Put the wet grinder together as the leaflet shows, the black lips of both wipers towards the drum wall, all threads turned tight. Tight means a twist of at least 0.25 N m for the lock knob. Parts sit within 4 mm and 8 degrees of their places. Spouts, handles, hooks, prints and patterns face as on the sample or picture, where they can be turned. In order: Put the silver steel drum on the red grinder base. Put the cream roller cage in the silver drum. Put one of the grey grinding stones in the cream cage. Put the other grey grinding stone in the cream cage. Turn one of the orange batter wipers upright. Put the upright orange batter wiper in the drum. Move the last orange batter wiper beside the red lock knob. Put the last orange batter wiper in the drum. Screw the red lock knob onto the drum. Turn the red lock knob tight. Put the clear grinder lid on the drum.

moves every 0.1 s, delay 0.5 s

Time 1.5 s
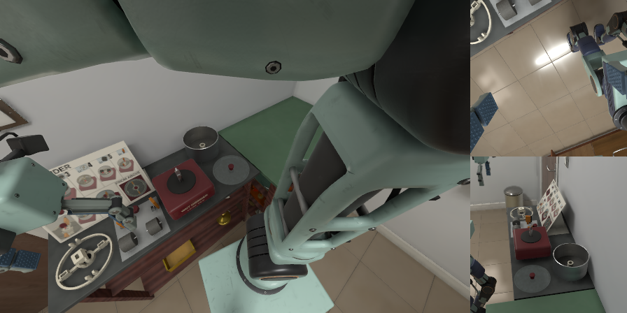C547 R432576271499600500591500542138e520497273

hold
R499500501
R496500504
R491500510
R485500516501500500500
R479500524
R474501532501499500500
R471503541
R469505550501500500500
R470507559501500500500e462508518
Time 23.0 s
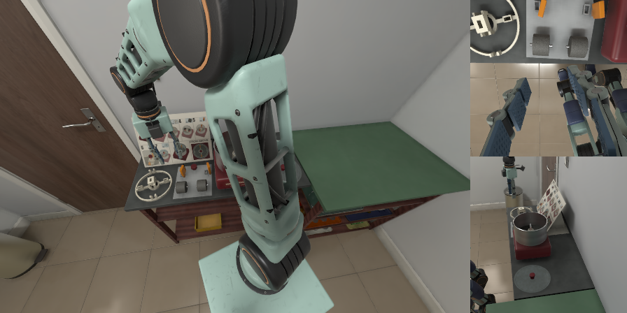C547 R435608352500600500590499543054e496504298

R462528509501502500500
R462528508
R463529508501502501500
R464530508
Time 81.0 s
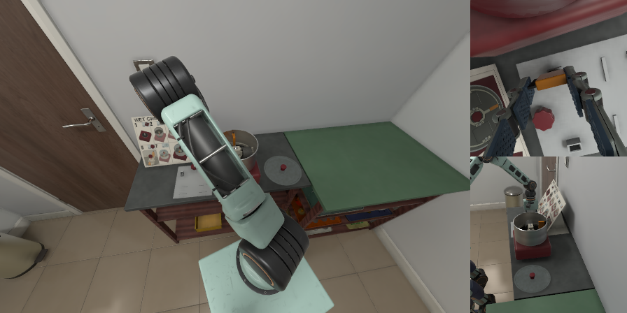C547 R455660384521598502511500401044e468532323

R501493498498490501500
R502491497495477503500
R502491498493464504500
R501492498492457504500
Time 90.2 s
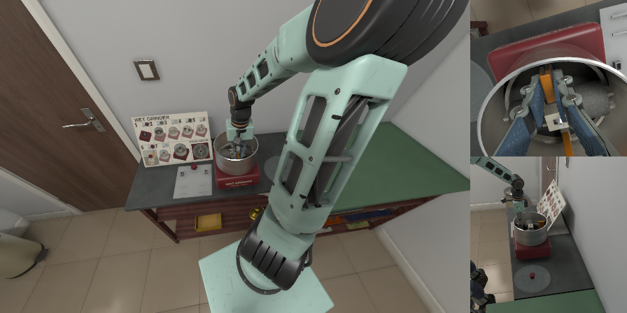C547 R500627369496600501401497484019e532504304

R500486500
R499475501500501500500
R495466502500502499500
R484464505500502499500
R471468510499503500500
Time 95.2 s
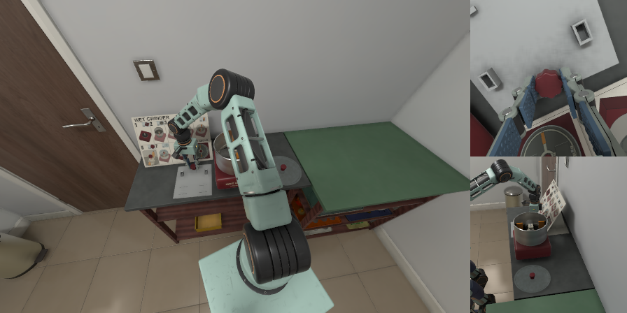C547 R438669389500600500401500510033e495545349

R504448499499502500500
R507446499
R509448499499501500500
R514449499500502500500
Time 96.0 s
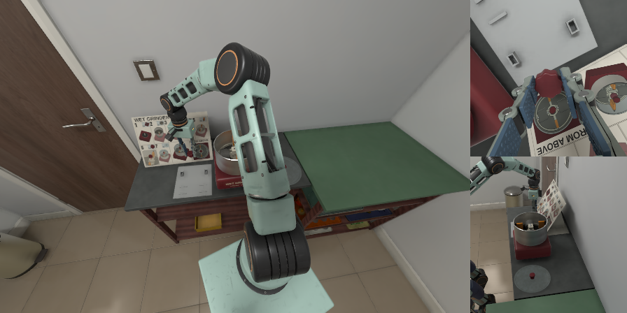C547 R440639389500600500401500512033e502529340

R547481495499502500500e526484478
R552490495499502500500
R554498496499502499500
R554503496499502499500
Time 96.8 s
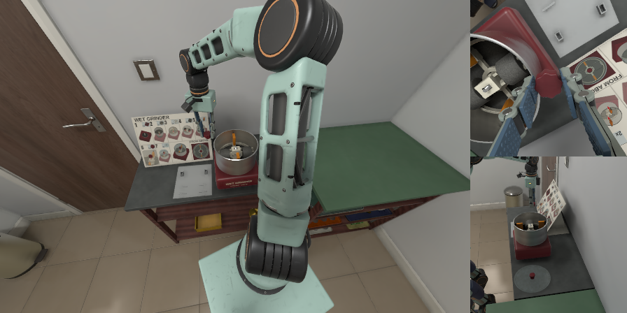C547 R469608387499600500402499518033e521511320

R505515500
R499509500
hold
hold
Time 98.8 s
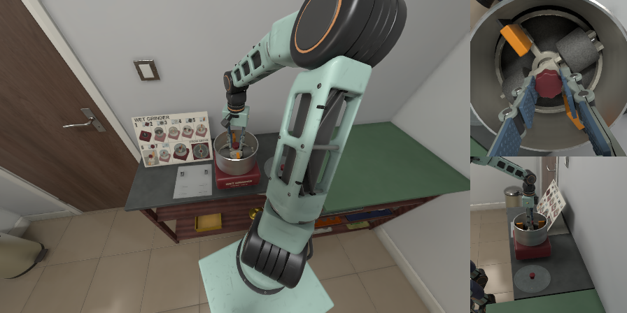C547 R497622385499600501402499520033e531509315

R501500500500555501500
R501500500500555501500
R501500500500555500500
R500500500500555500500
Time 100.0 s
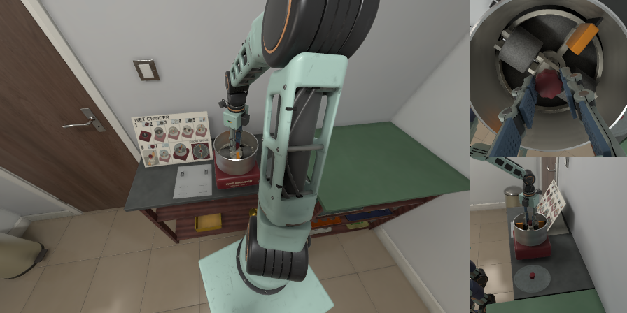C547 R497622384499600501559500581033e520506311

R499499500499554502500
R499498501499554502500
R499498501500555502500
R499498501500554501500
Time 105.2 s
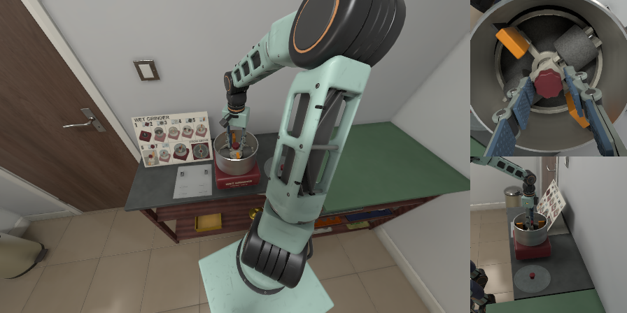C547 R497622385498600501403498524044e530508314

hold
hold
hold
R500500500500503500500
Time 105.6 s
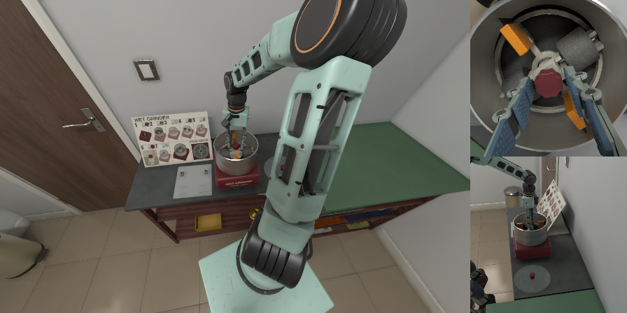C547 R497622385498600501402498520042e531509314

R500500500500517500500
R500500500500533500500
R500500500500544500500
R500500500499551500500
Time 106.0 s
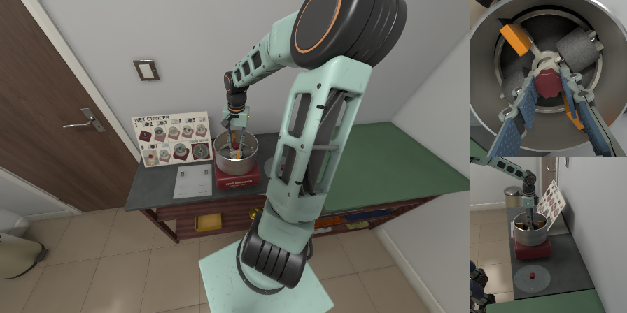C547 R497622385498600501402498520033e531508314

R500500500499554500500
R500499500500555500500
R500499500499555500500
R500499500499554501500
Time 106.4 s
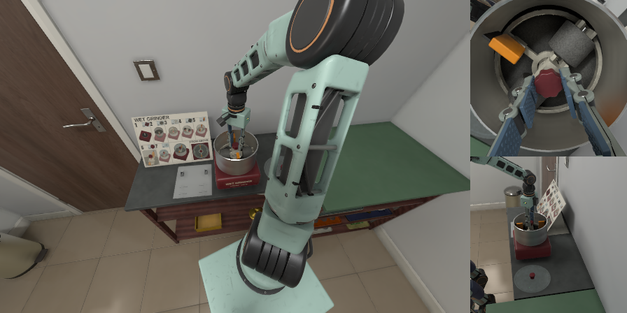C547 R497622385498600501415498552033e529508314

R500499500499555501500
R500499501499555501500
R500499501499555501500
R500498501499554501500
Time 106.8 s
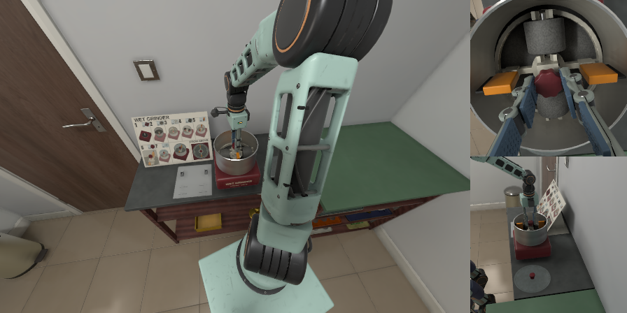C547 R497622385499600501479499598033e524507312

R500498501499555501500
R500498501499555502500
R500498501500555502500
R500498501500555502500
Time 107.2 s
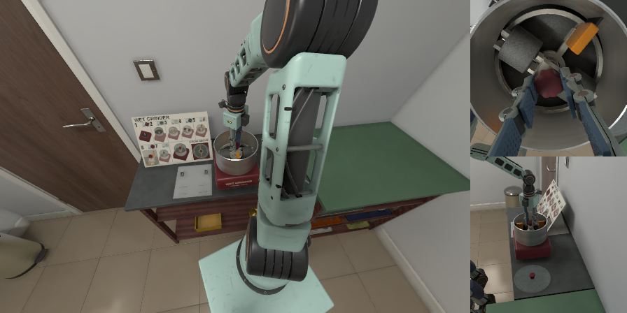C547 R497623385499600501558499581033e519506312

R500498501500555502500
R500498501500554502500
R500498501500555502500
R500497501500555502500e498500498
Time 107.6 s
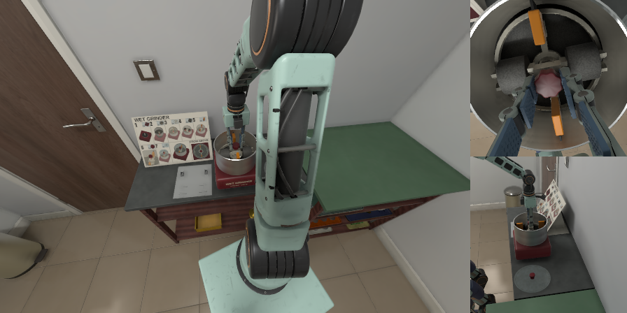C547 R498623384500600501599500512033e515506311

R500497501500554502500
R500497501500554502500
R499497501501554501500
R499497501500553501500
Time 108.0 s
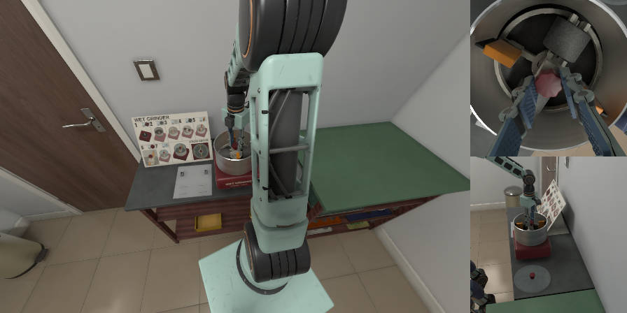C547 R497623384500600500575500434033e512506310

R499497501500548501500
R499497501500539501500
R499497501500522501500
hold
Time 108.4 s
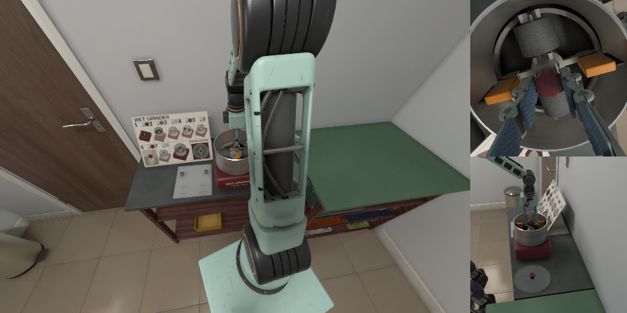C547 R498623384499600500502500400033e509506310

hold
R499497501501500501512
hold
hold
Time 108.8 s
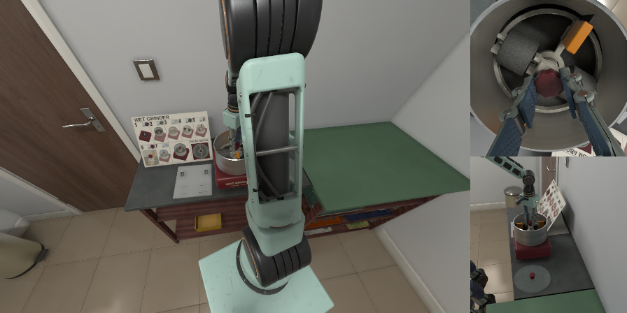C547 R498623384499600500441500420033e506506309

hold
R500501499499497500500
R500500499500483500500
R500500500500467500500
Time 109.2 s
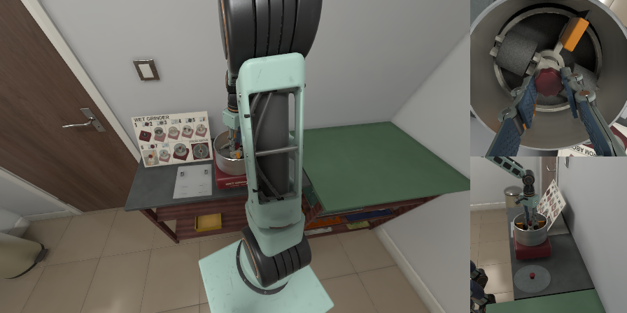C547 R497622385499600502438500421039e506506309

R500500499501455500500
R501501500501448499500
R501500500501447499500
R500500500500446500500
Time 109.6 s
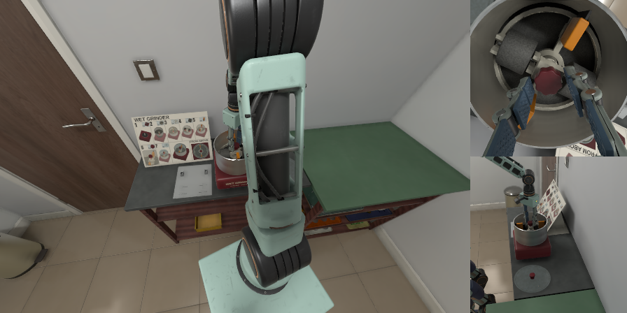C547 R497622385498600501442500418045e506506309

R500500500500446500500
R500501500501445500500
R500500500501446500500
R500500499500446500500e511500502
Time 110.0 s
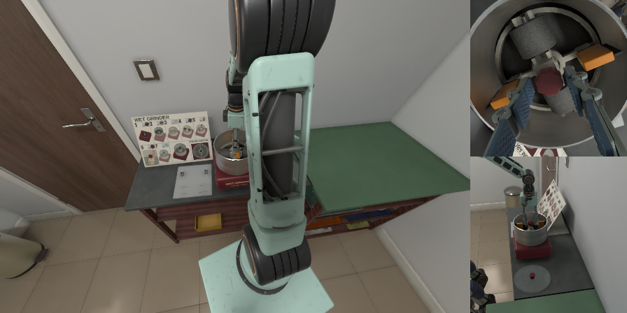C547 R497622385499600501509501400045e508506309

R500500500500446500500
R501500500501446500500
R500500500501445500500
R500500500501446499500
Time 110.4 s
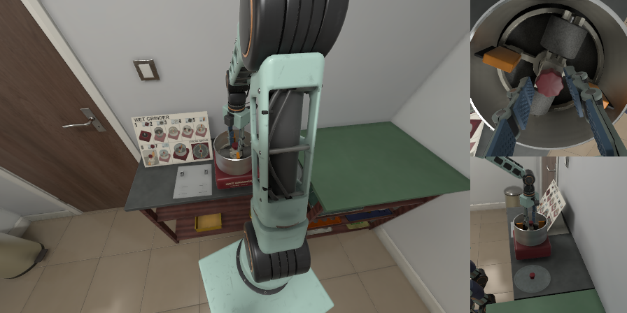C547 R497622385498600501580502440045e512506310

R500501500500446499500
R500501500500446500500
R500500500501446500500
R500500500501446500500
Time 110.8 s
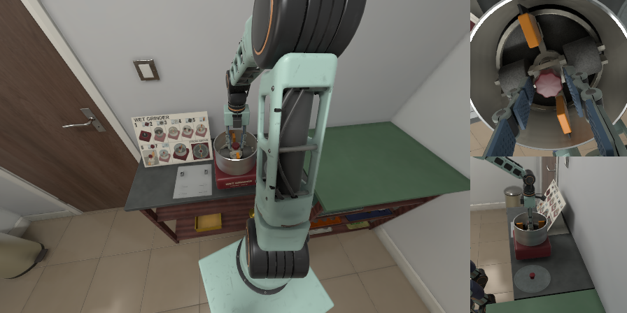C547 R497622385498600501598502518045e516506311

R500500500500446500500
R500500500500446500500e513502504
R500500500500445500500
R501500499500445500500
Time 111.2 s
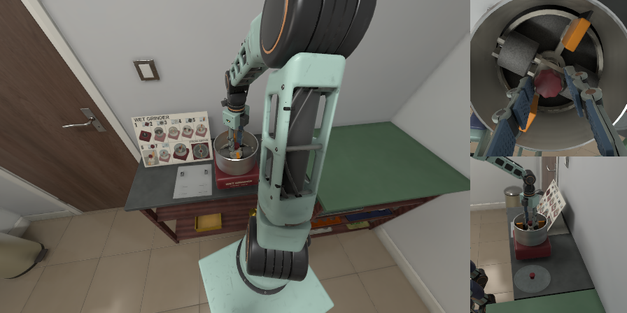C547 R497622385498600501553500585045e519506312

R500501500501445500500
R500501500501447500500
R500500500500453500500
R500500500500461500500
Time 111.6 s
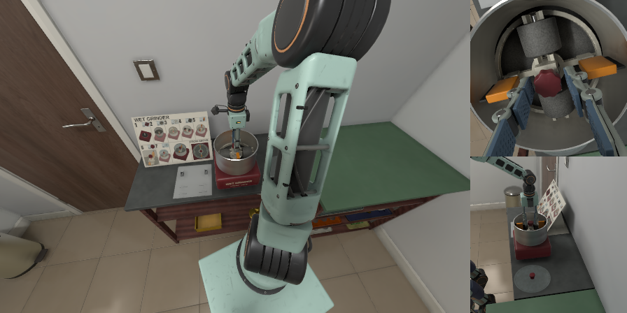C547 R497622385498600501474499597045e523507312

R500500500500477500500
hold
R499500500500499500500
R500500500500500500479
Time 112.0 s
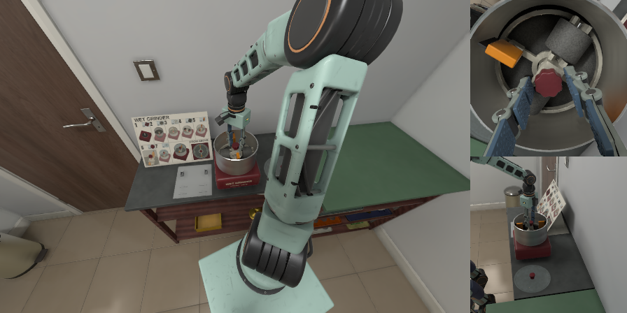C547 R497622385498600501412498547045e528508314

hold
hold
hold
hold
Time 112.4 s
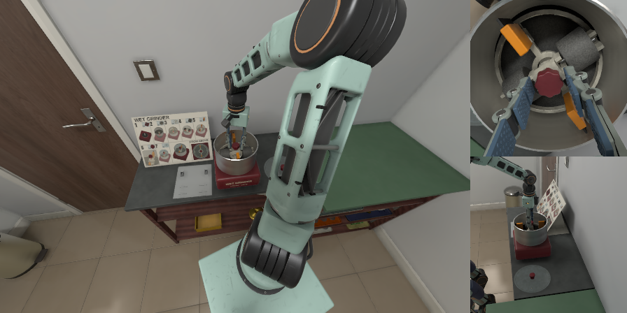C547 R497622385498600501402498520045e531509314

hold
R500500500500503500500
R500500500500517500500
R500500500500532500500
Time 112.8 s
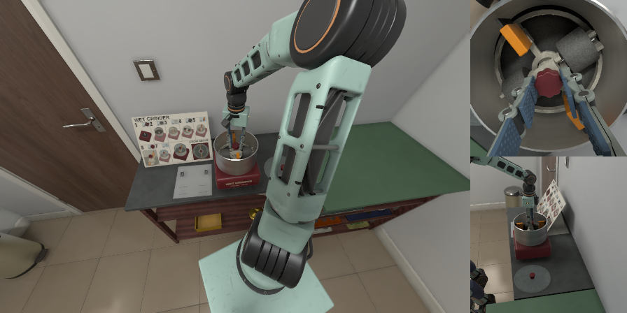C547 R497622385498600501402498520034e531508314

R500500500500544500500
R500500500500552500500
R500500500500554500500
R500499500500554500500
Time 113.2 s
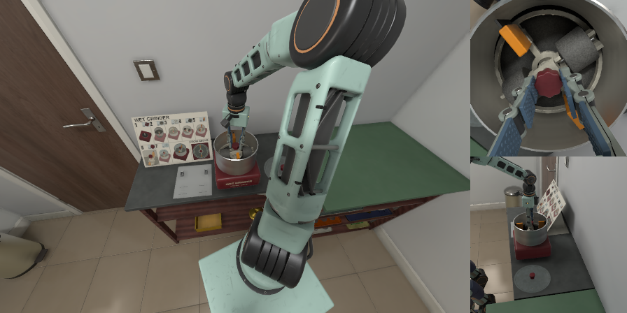C547 R497622385498600501403498525033e530508314

R500499500500554500500
R500499500499554501500
R500499501499555501500
R500499501499553501500
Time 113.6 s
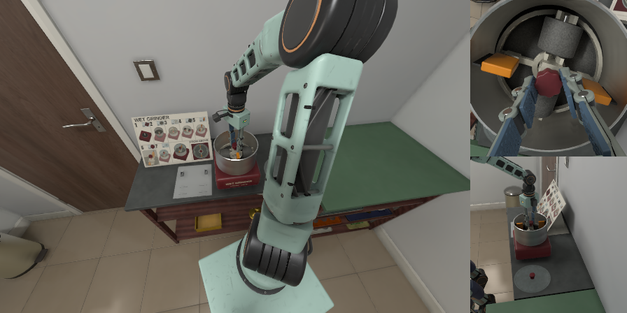C547 R497622385498600501442498581033e526507313

R499499501499554501500
R499498501499554501500
R499498501499555501500
R500498501499554501500
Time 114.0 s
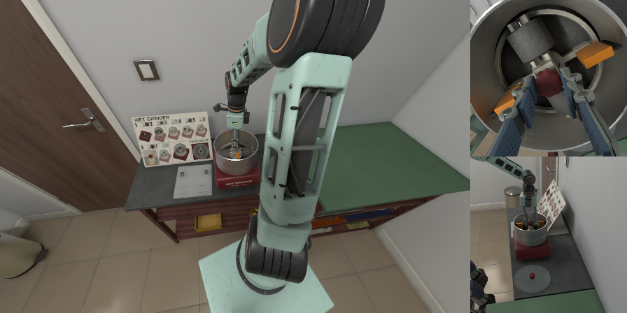C547 R497623385499600501521499598033e521506312

R500498501499554502500
R500498501499554502500
R499498501500554502500
R499498501500555502500
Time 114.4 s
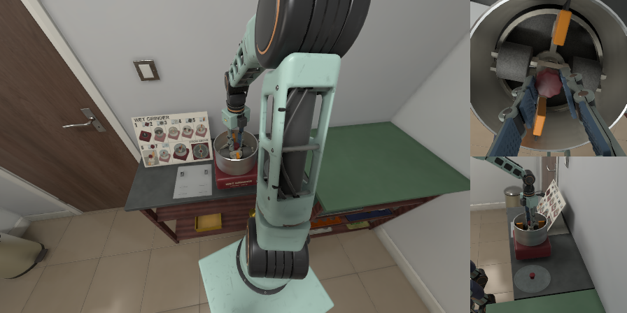C547 R497623384499600501586500550033e517506311

R500498501500554502500
R500497501500555502500e498500498
R500497501500556501500
R499497501500554501500
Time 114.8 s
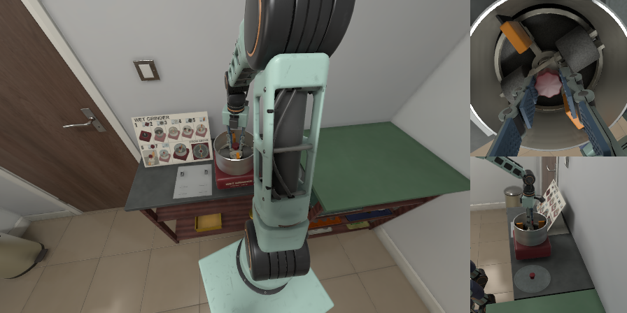C547 R497623384500600501596501471033e513506310

R499497501500555501500
R499497501500552501500
R499497501500547501500
R499497501500540501500
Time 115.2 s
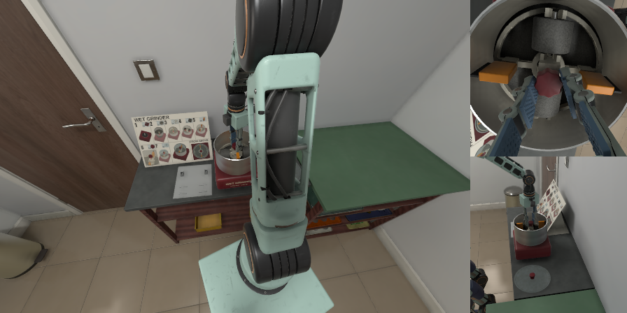C547 R497623384499600500543501410033e511506310

R499497501500522501500
R499497501500507501500
hold
hold
